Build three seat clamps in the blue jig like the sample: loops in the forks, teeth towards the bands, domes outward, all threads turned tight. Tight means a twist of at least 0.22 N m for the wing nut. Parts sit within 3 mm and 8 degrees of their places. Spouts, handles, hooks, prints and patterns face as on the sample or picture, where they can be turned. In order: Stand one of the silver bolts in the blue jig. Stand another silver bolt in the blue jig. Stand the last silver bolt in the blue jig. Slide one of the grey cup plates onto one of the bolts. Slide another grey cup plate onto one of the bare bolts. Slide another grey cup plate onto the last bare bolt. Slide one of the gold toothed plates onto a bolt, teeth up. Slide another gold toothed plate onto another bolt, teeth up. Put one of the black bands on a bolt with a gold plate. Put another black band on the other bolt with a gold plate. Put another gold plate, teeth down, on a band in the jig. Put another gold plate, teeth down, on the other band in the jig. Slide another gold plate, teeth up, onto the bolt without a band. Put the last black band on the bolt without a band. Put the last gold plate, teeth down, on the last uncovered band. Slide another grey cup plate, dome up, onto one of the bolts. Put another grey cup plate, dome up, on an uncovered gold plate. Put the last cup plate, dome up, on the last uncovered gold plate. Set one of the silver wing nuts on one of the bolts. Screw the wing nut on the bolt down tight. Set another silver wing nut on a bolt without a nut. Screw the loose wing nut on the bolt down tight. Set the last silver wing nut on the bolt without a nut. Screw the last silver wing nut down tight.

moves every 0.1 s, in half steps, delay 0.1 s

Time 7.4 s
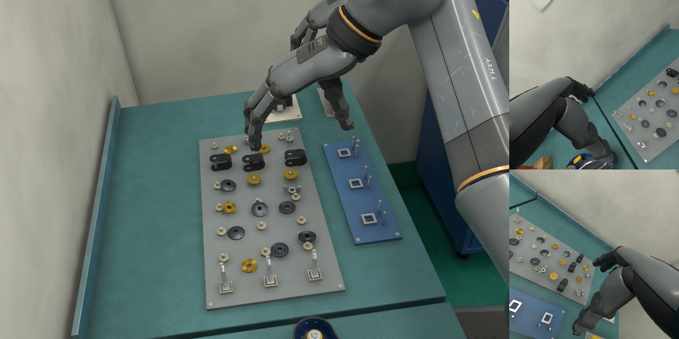C542 R522626468499600500400499500096t517487622i529606624m506607625r482607621e600645451 L505601386500600500600500499096t517513622i529394623m506393625r482393621e554591305

hold
R500494500 L500494500
R500480500e498482501 L500480500e500482500
R500466500e504464500 L500466500e502466499
R500464500e506460499 L500464500e502460499
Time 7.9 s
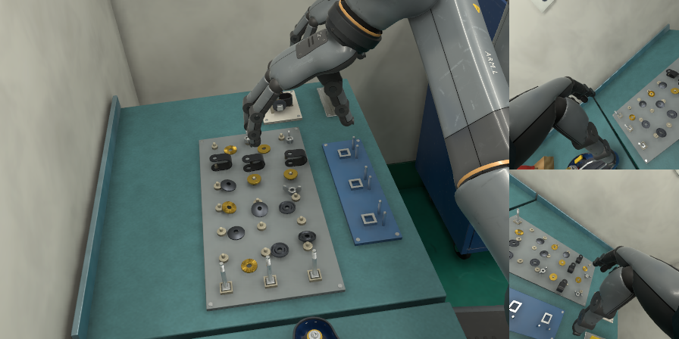C542 R522623468499600500400499500096t517487622i529606624m506607625r482607621e599644452 L505598386500600500600500499096t517513622i529394623m506393625r482393621e554590305

R503474501e504472500 L503474501e502472499
Re502488499
hold
hold
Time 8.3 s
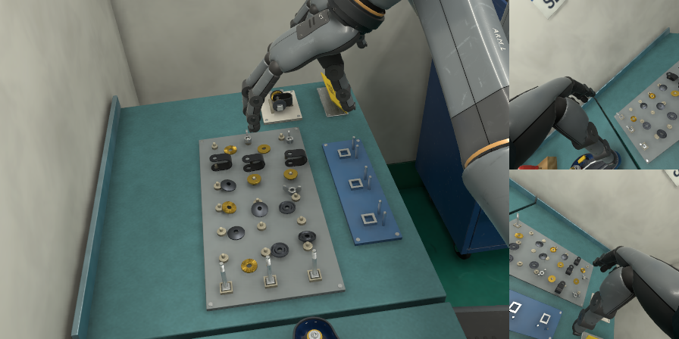C542 R522618468499600500400499500096t517487622i529606624m506607625r482607621e600638451 L506594386500600500600500499096t517513622i529394623m506393625r482393621e555584305

hold
R500498500
hold
Rr500498500
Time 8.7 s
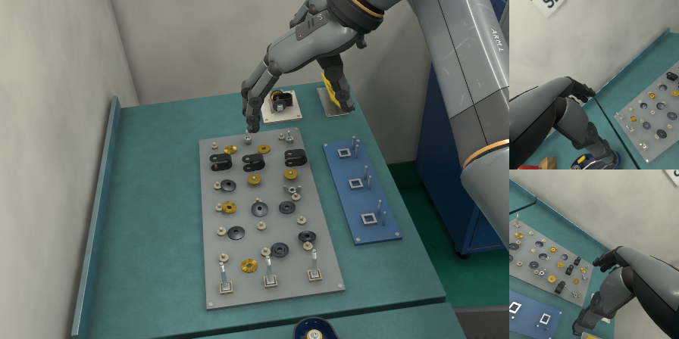C542 R522618468499600500400499500096t517487622i529606624m506607625r482607621e599638451 L506594386500600500600500499096t517513622i529394623m506393625r482393621e554584305

Rr502475501
Rr505446485
Rr504442459
Rr502464447
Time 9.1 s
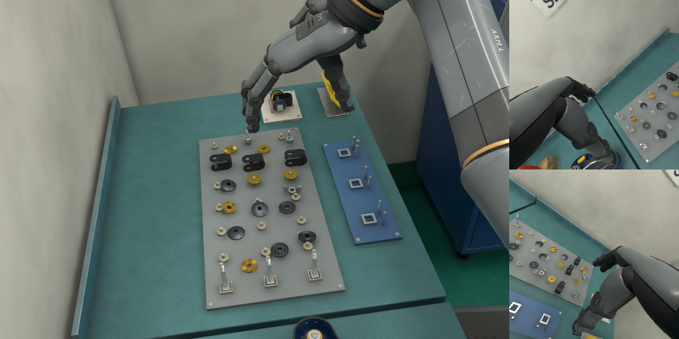C542 R522618468499600500400499500096t517487622i529606624m506607625r486563614e599638451 L505594386500600500600500499096t517513622i529394623m506393625r482393621e554584305

Rr500488467
hold
Rr500500495
R498500497t500503501i500497501m500497500
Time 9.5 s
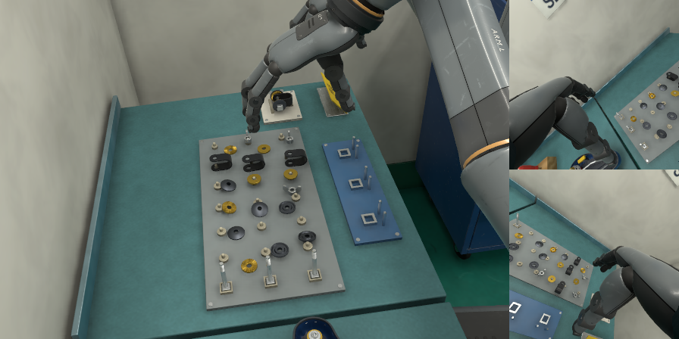C542 R522618468499600500400499500096t517487622i529606624m506607625r487540569e599638451 L505594386500600500600500499096t517513622i529394623m506393625r482393621e554584305

R487500487500496500500t500508502i499492501m500491500e496500519
R475500475500490500500t500512502i499489501m500488500e490502537
R462500465500484500500t500511501i499488500m500488500e479500549
R452500454500478500500t500511500i499489500m500488500e470498554
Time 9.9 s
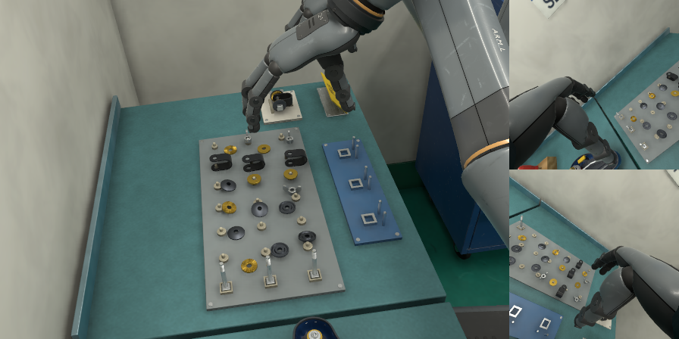C542 R517618463500600500400500494079t517499624i528593625m506595625r487540567e597638458 L506594386500600500600500499096t517513622i529394623m506393625r482393621e554584305

R444500445500474500500t500509500i499489500m500488500e462492557
R441500440498470501500t500510500i499489500m500488500e455486556
R440502438498466501500t500510500i499489500m500488500e452482556
R442506437498462501500t500509500i499488500m500488500e451478554
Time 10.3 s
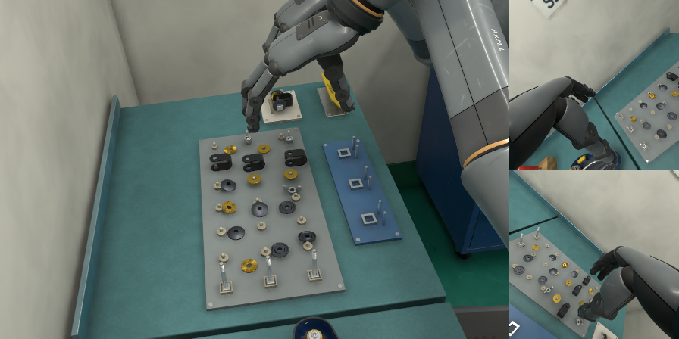C542 R505618451500600501404500472052t517511624i526579625m506579625r487540567e587635470 L505594386500600500600500499096t517513622i529394623m506393625r482393621e554584305

R447512434498460501500t500509500i499488500m500488500e456476539
R453520433498458501500t500509500i499488500m500488500
R465528432498458501500t500510500i499494500m500495500
R478536431498456501500t500511500i500496500m500496500
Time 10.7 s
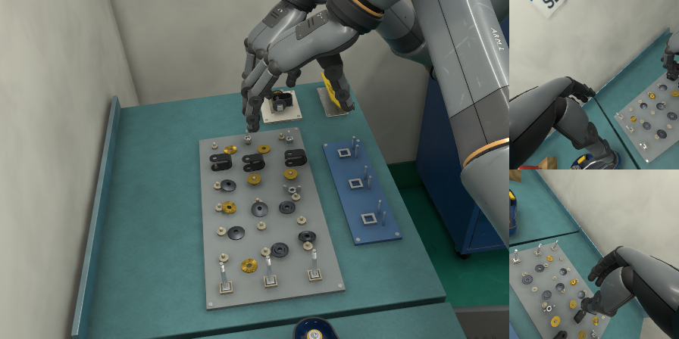C542 R495623437500600501416501445026t517522624i525565625m506565625r487540567e579631475 L505594386500600500600500499096t517513622i529394623m506393625r482393621e554584305

R486540433499456503500t500506499i500495499m500496499
R493544436499458503500t501518494i499489497m500489496r500500498
R500550439498458501500t500505498i500498499m500498499r500501500e493496504
R505552440498458501500t501512497i500496499m500496499r500500498e490492518
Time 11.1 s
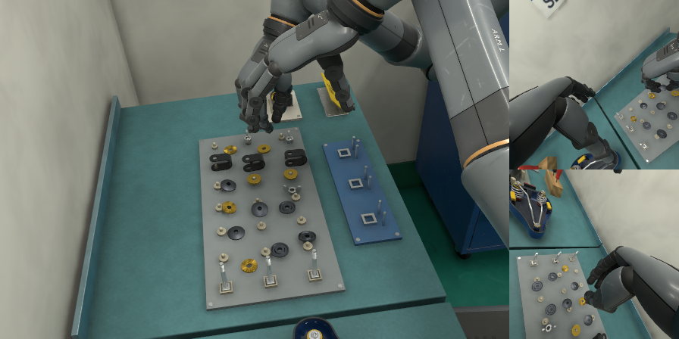C542 R493631425499600501435500424005t517536621i524557623m506558622r487540566e577630474 L505594386500600500600500499096t517513622i529394623m506393625r482393621e554584305

R507552444498458501500t499493503i501506502m500505503r500500501e488492515
R509554443498458501500m500504502
R509556440498458501500
R510558437500458500500
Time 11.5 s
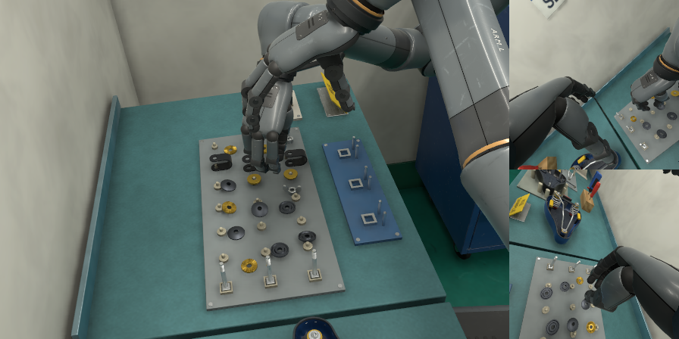C542 R495644411498600500465500406015t517531624i525563625m506563625r487540566e573628475 L505594386500600500600500499096t517513622i529394623m506393625r482393621e554584305

R510558437500460500500t500499500
R510558437498462501500e474486485
R509558440498466501500e470480490
R509556443500470500500e471480483
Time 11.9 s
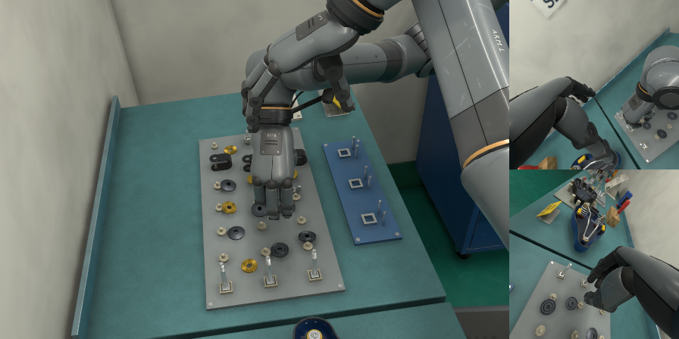C542 R497657397498600500493500400016t516530624i525563625m506563625r487540566e568625471 L505594386500600500600500499096t517513622i529394623m506393625r482393621e554584305

R508550445500474500500e468478482
R508544448498478501500e471480483
R506536461498484501500e476482489
R505526473498490501500e481484496
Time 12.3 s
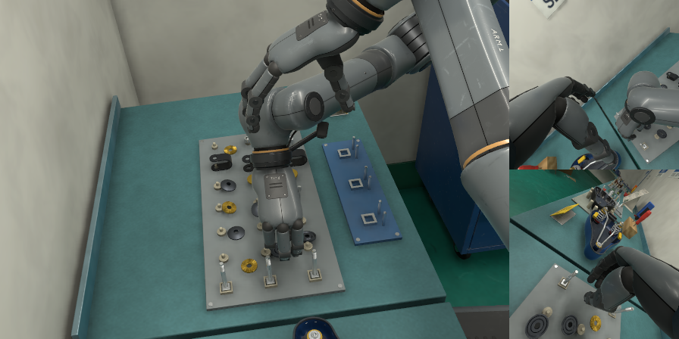C542 R498667386498600500510500400016t516530624i525563625m506563625r487540566e562621467 L505594386500600500600500499096t517513622i529394623m506393625r482393621e554584305

R501512487
hold
R500498500500500500500
hold
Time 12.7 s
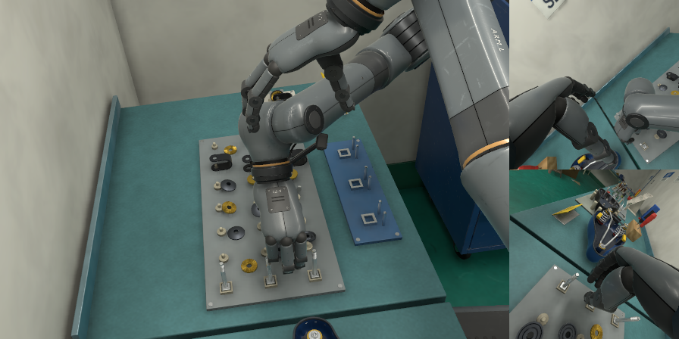C542 R498668385498600500512500401016t516530624i525563625m506563625r487540566e560619467 L505594386500600500600500499096t517513622i529394623m506393625r482393621e554584305

R506502501
R521512503
R535522507499500498500
R544530506
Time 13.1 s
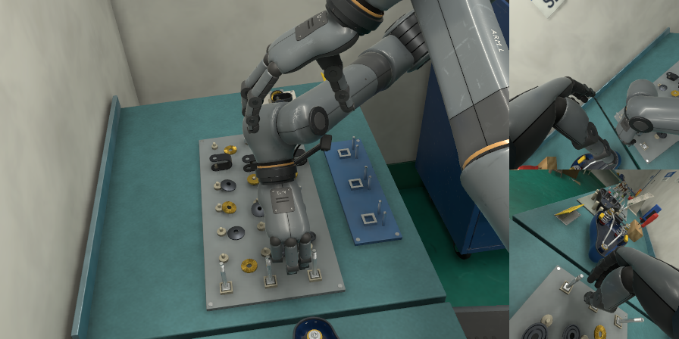C542 R502671385498600500512500401016t516530624i525563625m506563625r487540566e563622469 L505594386500600500600500499096t517513622i529394623m506393625r482393621e554584305

R544532506499500498500
R528534504
R510532501499500498500
R502518499
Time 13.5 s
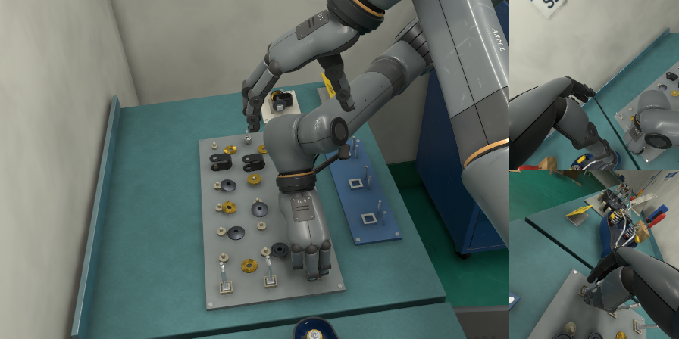C542 R508677386499600499512499401016t516530624i525563625m506563625r487540566e567625471 L506594386500600500600500499096t517513622i529394623m506393625r482393621e554584305

hold
hold
hold
R500500500
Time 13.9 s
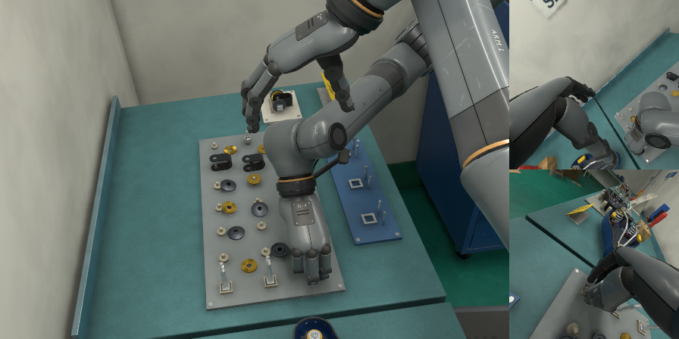C542 R508678386500600499512499401016t516530624i525563625m506563625r487540566e568625471 L505594386500600500600500499096t517513622i529394623m506393625r482393621e554584305

Rt500504500i500495500m500496500
Rt500505500i499494500m500494500
Rt500505500i499493500m500494500
Rt500505500i499493500m500494500
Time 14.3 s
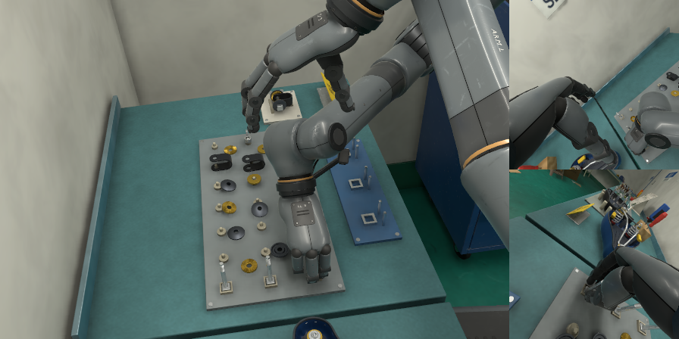C542 R508678386500600499512499401006t517535624i524558625m506558625r487540566e568625471 L505594386500600500600500499096t517513622i529394623m506393625r482393621e554584305

Rt500505500i499494499m500494499
Rt500505500
Rt501502499i500497499m500499499
Rt501506498i500496499m500498499r500500498
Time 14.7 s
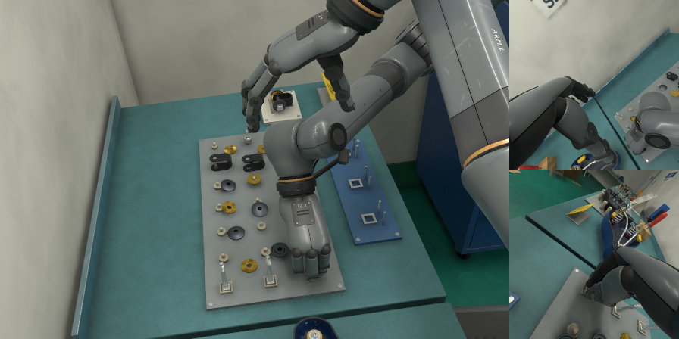C542 R508678386500600499512499401000t516537624i524553625m506553625r487540566e568625471 L505594386500600500600500499096t517513622i529394623m506393625r482393621e554584305

Rr500500497
Rt501506498i500495498r500500497
Rt501506498m500498499r500500497
Ri500495498m500497499r500500497
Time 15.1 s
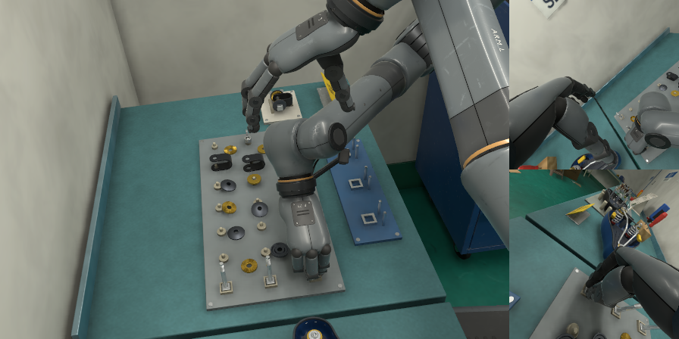C542 R508678386500600499512499401000t516538623i524552625m506553624r487541563e568625471 L505594386500600500600500499096t517513622i529394623m506393625r482393621e554584305

Rr500500497
R500498500t501506498r500500497
R500490500r500501498
R501480502
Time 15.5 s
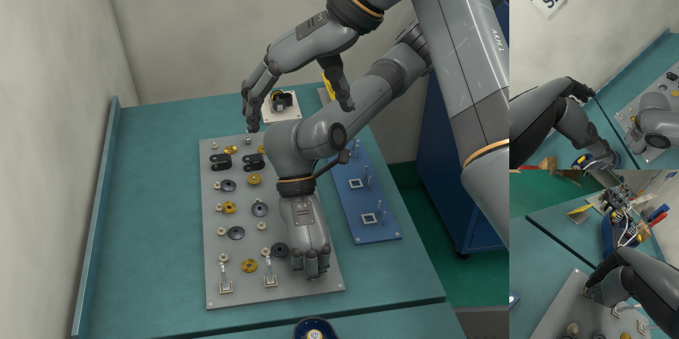C542 R508678386500600499512499401000t516538623i524552625m506552624r487541559e568625471 L505594386500600500600500499096t517513622i529394623m506393625r482393621e554584305

R502470503
R508468514496500498500
R527474540489500490500
R545482568485498483500
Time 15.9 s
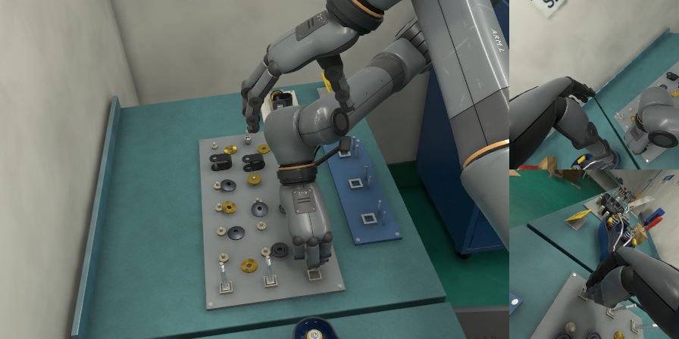C542 R510672388501600497512497401000t516538623i524552625m506552624r487541559e568625473 L505594386500600500600500499096t517513622i529394623m506393625r482393621e554584305

R558486584479496478500
R561488589475498475500
R560490588478498476500
R555490581480496479500
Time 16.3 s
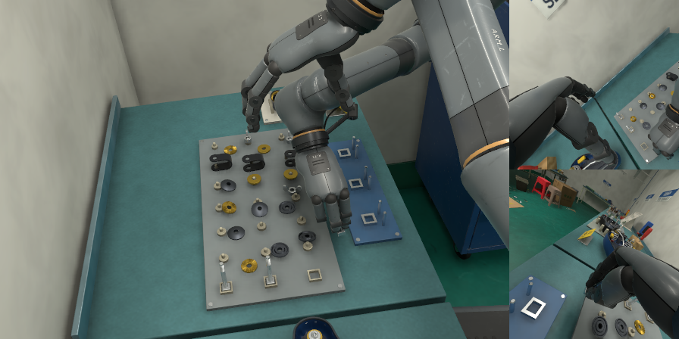C542 R524669408518596480511478403000t516538623i524552625m506552624r487541559e583628490 L505594386500600500600500498096t517513622i529394623m506393625r482393621e554584305

R544492562485498483500
R528496541491498489500
R513498520
R503500505
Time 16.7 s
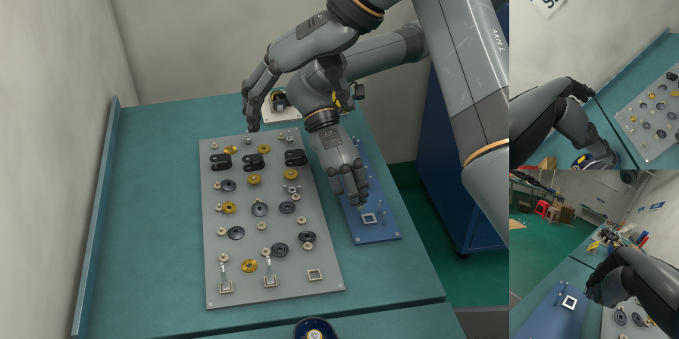C542 R530667417525593472510469405000t516538623i524552625m506552624r487541559e590628496 L506594386500600500600500498096t517513622i529394623m506393625r482393621e554584305

R500502500502500499500
hold
R503502501
R511510503
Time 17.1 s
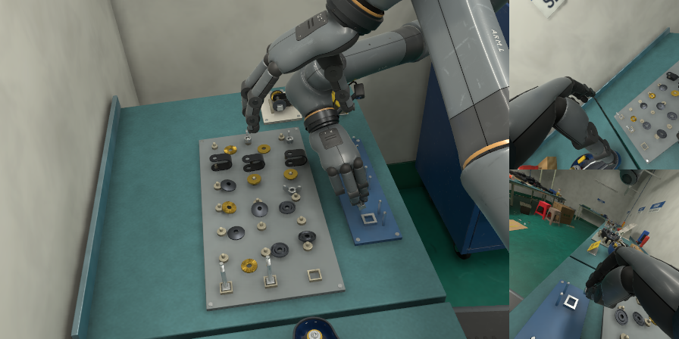C542 R531668417526593473510470405000t516538623i524552625m506552624r487541559e590628496 L505594386500600500600500499096t517513622i529394623m506393625r482393621e554584305

R518518503
R521524503
R521528503
R515526502
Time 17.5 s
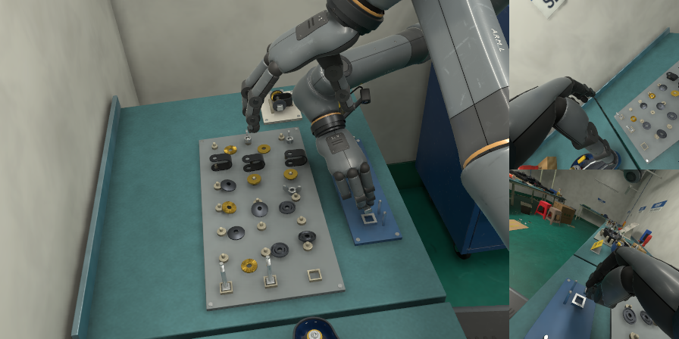C542 R535673418526593473510470405000t516538623i524552625m506552624r487541559e593628497 L505594386500600500600500499096t517513622i529394623m506393625r482393621e554584305

R507522500
R502518499
R498512501
R495506503
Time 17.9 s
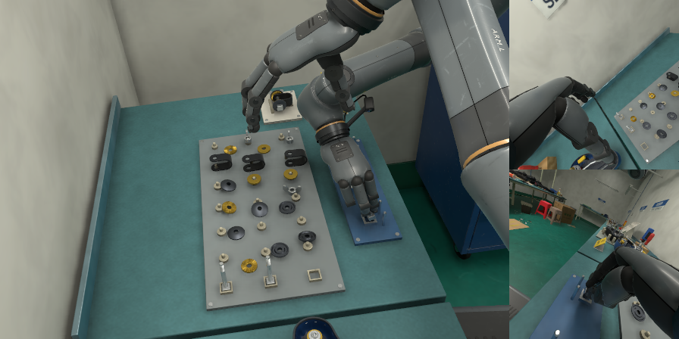C542 R536677418526593473510470405000t516538623i524552625m506552624r487541559e594629496 L505594386500600500600500499096t517513622i529394623m506393625r482393621e554584305

R494504506
R494502506
R493500504
R498498501507502507500
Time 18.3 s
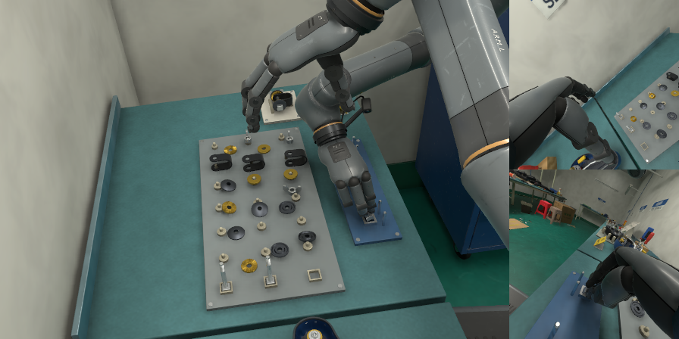C542 R534677419526593473510470405000t516538623i524552625m506552624r487541559e593629496 L505594386500600500600500499096t517513622i529394623m506393625r482393621e554584305

R505498497512502516500
R508500495514500519500
R507502493513500518500
R507502493513500518500
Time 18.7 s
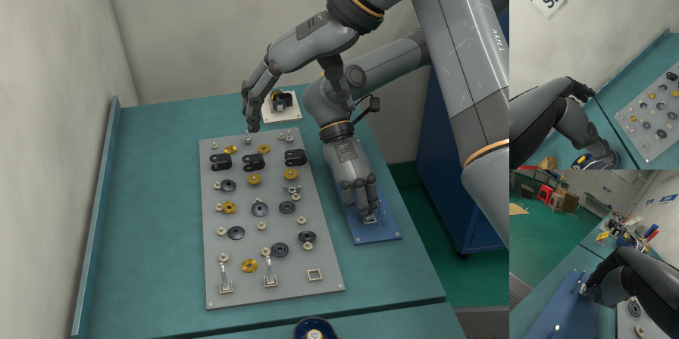C542 R535678418516597481512479403000t517538623i524552625m506552625r487541559e595628498 L506594386500600500600500499096t517513622i529394623m506393625r482393621e554584305

R508504495514500519500
R510504494516500518500
R509504492513500518500
hold
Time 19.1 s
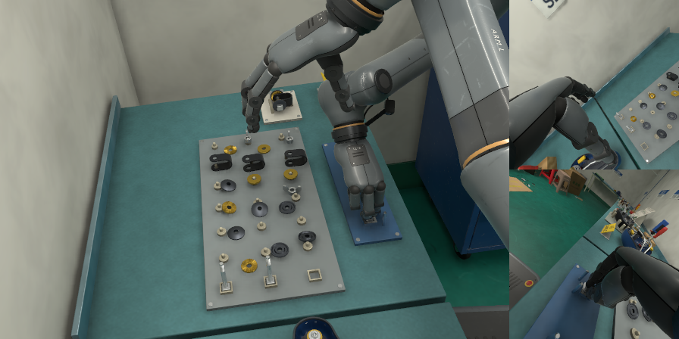C542 R536679417501600493514493401000t517538623i524552625m506552624r487541559e599628499 L505594386500600500600500499096t517513622i529394623m506393625r482393621e554584305

R502500499502500503500t501504499i500496499m500498499
hold
Rr500500501
Ri500497499m500499499
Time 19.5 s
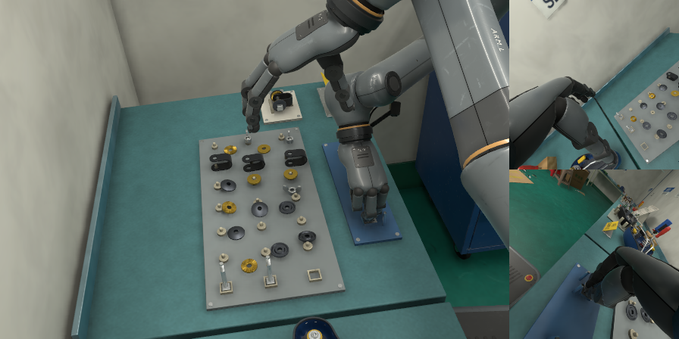C542 R536679417499600494514494401000t517538623i524552625m506552624r487542559e599628500 L505594386500600500600500499096t517513622i529394623m506393625r482393621e554584305

Rt500501500i500501500m500502500r500500503
Rt500496500i501507500m500507500r500499505
Rt500493500i501509499m500510500r500499506
Rt500493500i501510500m500509500
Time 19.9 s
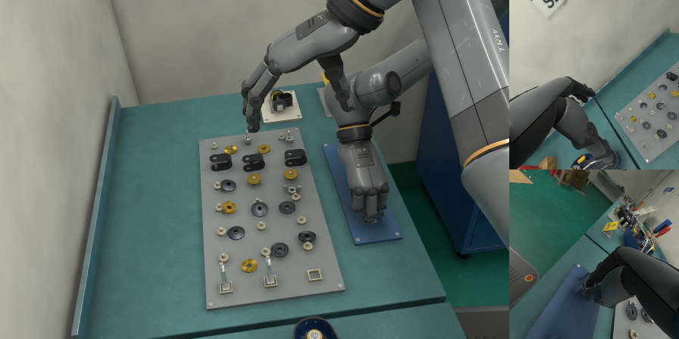C542 R536679417499600494514494401007t517535623i524557624m506559624r487540564e599628500 L505594386500600500600500499096t517513622i529394623m506393625r482393621e554584305

Rm500505500
Ri500503500r500500501
hold
hold
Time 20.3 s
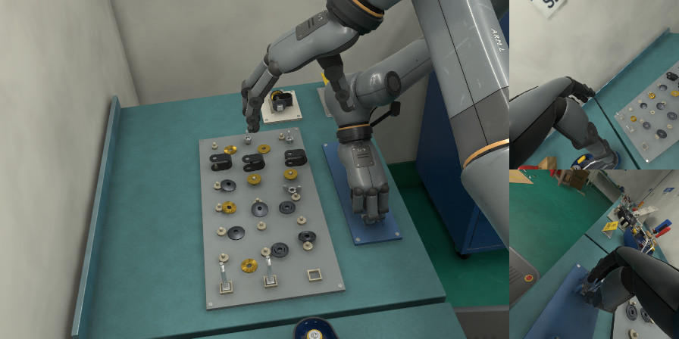C542 R536679417499600494514494401016t517531623i525563624m506564624r487540566e599628500 L505594386500600500600500499096t517513622i529394623m506393625r482393621e554584305

hold
R500494500
R500478500
R493460500
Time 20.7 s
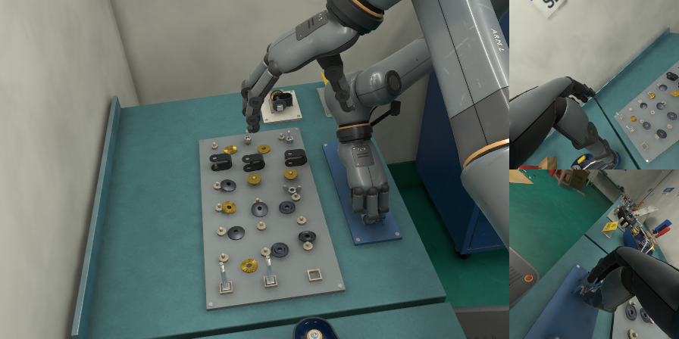C542 R536677417499600494514494401017t517530623i525564624m506564624r487540567e599628500 L505594386500600500600500499096t517513622i529394623m506393625r482393621e554584305

R468448494
R439440486
R426432473502500499500
R423430461502502499500e417492455
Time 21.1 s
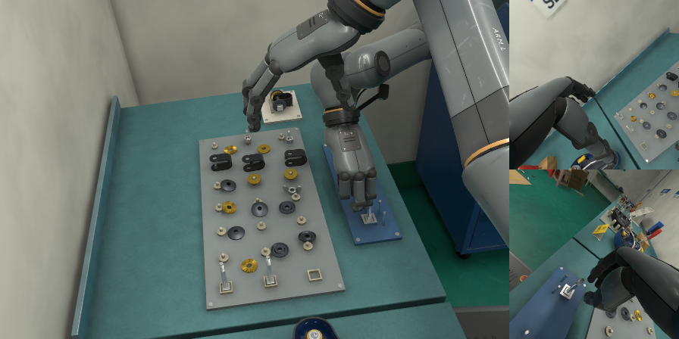C542 R526664414499600494514494401017t517530623i525564624m506564624r487540567e587626497 L506594386500600500600500499096t517513622i529394623m506393625r482393621e554584305

R415448447503502501500
R410474439503502501500
R405492435503502501500
R400500435503502501500
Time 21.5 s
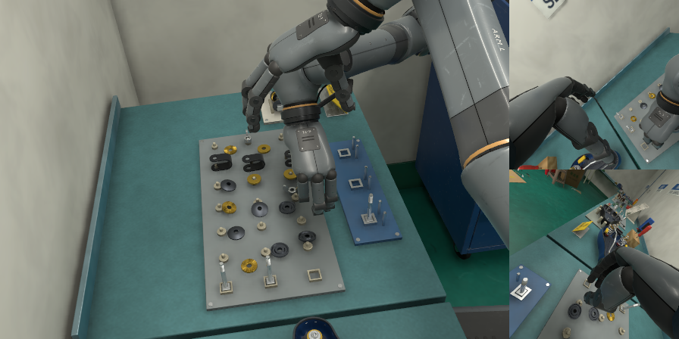C542 R510657404500600496513496401017t517530623i525564624m506564624r487540567e573624487 L506594386500600500600500499096t517513622i529394623m506393625r482393621e554584305

R399504433
R403512436501502502500
R412534439501502502500e436442413
R425552448501502502500e442432418
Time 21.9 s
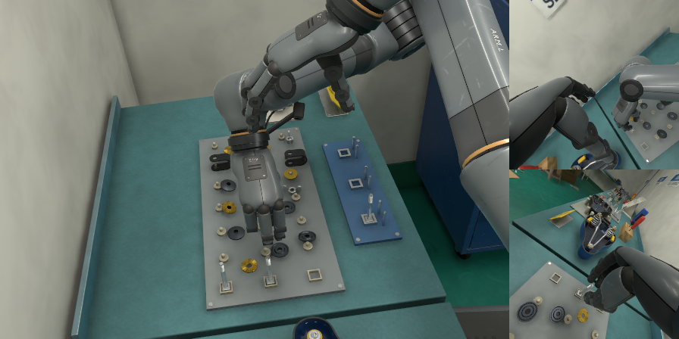C542 R489658390501600498512498401017t517530623i525564624m506564624r487540567e556615469 L505594386500600500600500499096t517513622i529394623m506393625r482393621e554584305

R445552466e460440433
R466540484e479462447
R485524495
hold
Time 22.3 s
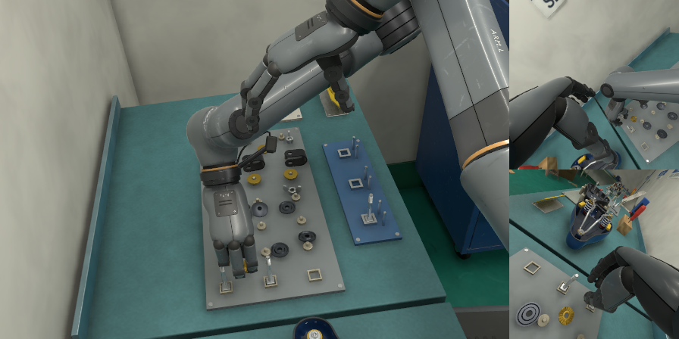C542 R479668383501600498512498401017t517530623i525564624m506564624r487540567e546602453 L505594386500600500600500499096t517513622i529394623m506393625r482393621e554584305

hold
hold
hold
R503504501
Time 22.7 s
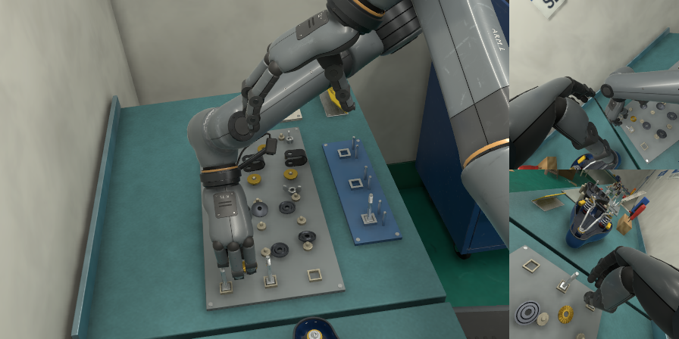C542 R479668383500600498512498401017t517530623i525564624m506564624r487540567e546602453 L505594386500600500600500498096t517513622i529394623m506393625r482393621e554584305

R517512501
R534522505
R546528506
R548534505
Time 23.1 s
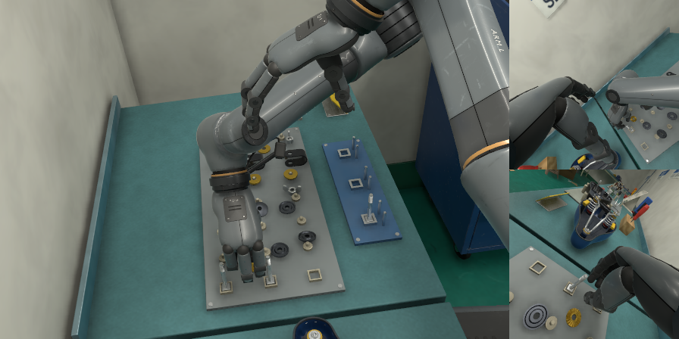C542 R483671384500600498511498401017t517530623i525564624m506564624r487540567e548606456 L505594386500600500600500499096t517513622i529394623m506393625r482393621e554584305

R532536501
R512532500
R502520499
hold
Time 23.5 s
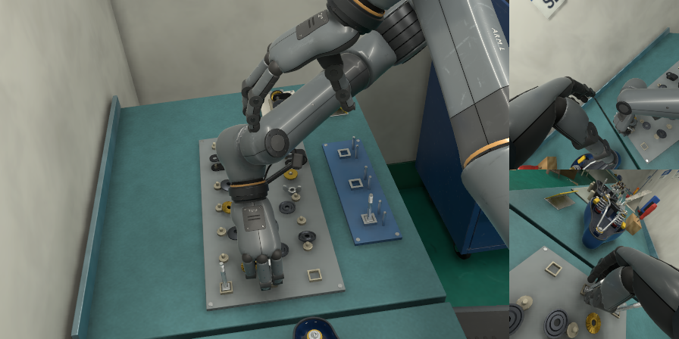C542 R489679384500600498512498401017t517530623i525564624m506564624r487540567e553612460 L505594386500600500600500499096t517513622i529394623m506393625r482393621e554584305

hold
hold
hold
hold
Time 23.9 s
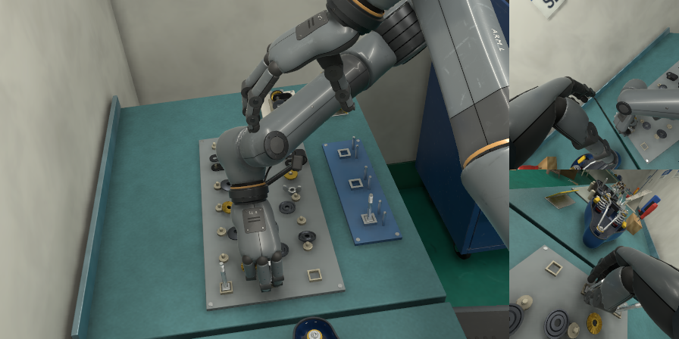C542 R489679384500600498512498401017t517530623i525564624m506564624r487540567e553612460 L506594386500600500600500499096t517513622i529394623m506393625r482393621e554584305

Rt500505500i500496500m500496500
hold
Rt500505500i500496500m500495500
Rt500504500i500496500m500495500
Rt500504500i500496500m500495500
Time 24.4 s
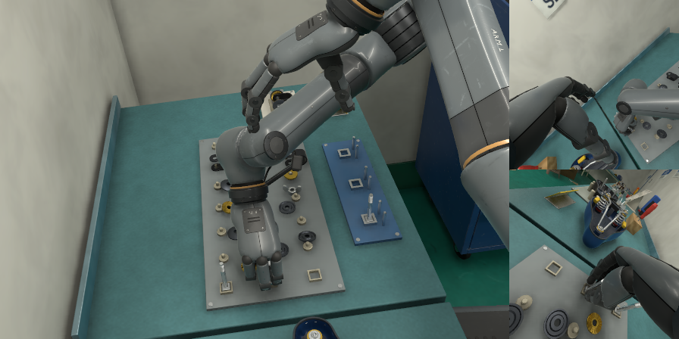C542 R489679384500600498512498401007t517536623i525559624m506559624r487540567e553612460 L505594386500600500600500499096t517513622i529394623m506393625r482393621e554584305

Rt500504500i500496500m500495500
Rt500504500i500495500m500495500
Rt500501500i500499500m500500499
Rt501505498i500498499m500500499r500500499
